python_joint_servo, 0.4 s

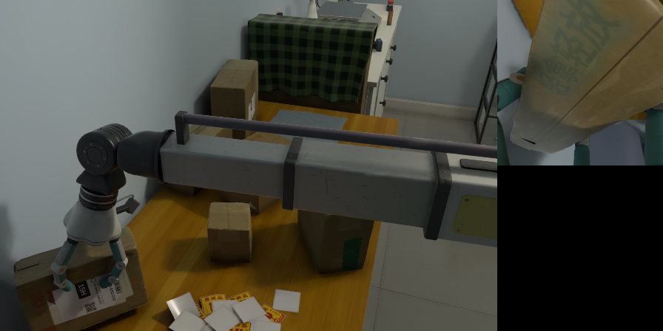R joints -5 172 167 13 -76 -134, 880 128 136, 22 24 -95, -74 67 0, 73, tips 0 -60 146, 31 21 146, -29 20 145. Torso joints 629. Camera 404 592 724, 29 -80 -52, -94 -33 -1
arm.servo_j([-0.088, 0.172, 0.167, 0.229, -1.328, -2.341])
arm.gripper.move(0.073)
arm.move_thumb(0.000, -0.060, 0.146)
arm.move_index(0.031, 0.021, 0.146)
arm.move_middle(-0.029, 0.020, 0.145)
torso.move(0.629)

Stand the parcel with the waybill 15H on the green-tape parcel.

arm.servo_j([-0.084, 0.170, 0.165, 0.246, -1.313, -2.349])
arm.gripper.move(0.058)
arm.move_thumb(0.000, -0.039, 0.146)
arm.move_index(0.026, 0.004, 0.143)
arm.move_middle(-0.028, 0.006, 0.143)
torso.move(0.678)
